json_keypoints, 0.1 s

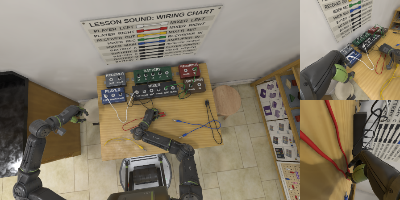R 489 -163 831, 6 -78 -62, 100 4 4, 6, tips 13 32 124, 15 62 125, 6 43 74, -10 40 66, -21 39 59. L 497 242 1073, -18 -38 -91, -90 43 1, 6, tips 15 -32 124, 15 -62 125, 6 -44 74, -10 -40 66, -22 -39 60. Base. Camera 351 -94 1965, 21 -3 -98, -13 -99 0
{"right": {"points": [482.5, -69.4, 905.8, 476.2, -163.5, 830.5, 502.1, -162.6, 831.5], "thumb": [12.8, 31.6, 124.0], "index": [15.4, 61.5, 125.2], "middle": [6.4, 43.5, 74.5], "ring": [-9.6, 40.0, 65.9], "little": [-21.2, 39.0, 59.5]}, "left": {"points": [518.9, 286.9, 1182.4, 485.1, 247.3, 1073.5, 508.6, 236.3, 1073.3], "thumb": [14.8, -32.0, 124.1], "index": [15.3, -62.0, 125.4], "middle": [6.1, -44.0, 74.3], "ring": [-9.6, -40.4, 66.4], "little": [-21.7, -38.8, 60.1]}, "base": [0.0, 0.0, 0.000]}

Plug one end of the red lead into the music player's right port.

{"right": {"points": [482.2, -70.3, 903.9, 477.9, -164.3, 828.6, 499.8, -163.4, 829.5], "thumb": [15.8, 35.6, 124.0], "index": [16.4, 57.5, 125.2], "middle": [6.4, 43.4, 74.5], "ring": [-9.7, 40.1, 65.8], "little": [-21.1, 39.1, 59.4]}, "left": {"points": [519.1, 286.7, 1182.4, 485.2, 247.4, 1073.4, 509.0, 236.1, 1073.2], "thumb": [14.4, -31.4, 124.2], "index": [14.8, -62.2, 125.4], "middle": [6.1, -44.1, 74.3], "ring": [-9.6, -40.4, 66.5], "little": [-21.5, -38.8, 60.1]}, "base": [0.0, -0.1, 0.000]}
